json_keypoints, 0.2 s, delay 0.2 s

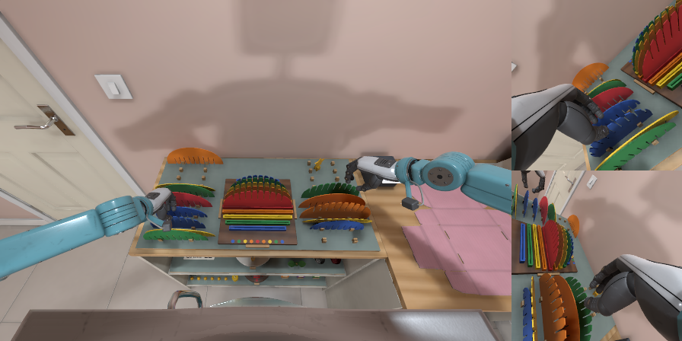R 449 -298 215, 11 9 -99, 77 63 14, 20, tips 15 30 124, 21 64 126, 4 64 125. L 393 268 134, 0 0 -100, -100 1 0, 16, tips 15 -32 124, 21 -62 125, 4 -63 125. Base. Head 0 52. Camera 99 0 725, 62 0 -79, 0 -100 0
{"right": {"points": [435.8, -308.7, 333.7, 433.6, -310.1, 212.1, 463.9, -285.4, 217.7], "thumb": [15.3, 29.5, 124.2], "index": [21.3, 63.8, 125.5], "middle": [3.5, 64.3, 124.8]}, "left": {"points": [393.7, 268.2, 254.2, 375.6, 268.6, 134.3, 411.2, 268.2, 134.2], "thumb": [15.2, -31.7, 123.9], "index": [20.9, -61.9, 124.9], "middle": [4.0, -62.6, 125.0]}, "base": [0.0, 0.0, 0.000], "head": [-0.001, 0.908]}

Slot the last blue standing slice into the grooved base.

{"right": {"points": [436.0, -308.2, 333.7, 433.9, -309.7, 212.2, 464.0, -285.1, 217.7], "thumb": [15.5, 29.5, 124.3], "index": [21.3, 63.9, 125.5], "middle": [3.5, 64.4, 124.8]}, "left": {"points": [393.8, 268.5, 223.3, 380.2, 268.8, 103.4, 406.7, 268.5, 103.3], "thumb": [15.2, -35.7, 123.9], "index": [20.9, -57.1, 125.0], "middle": [4.0, -56.0, 125.1]}, "head": [-0.003, 0.907]}
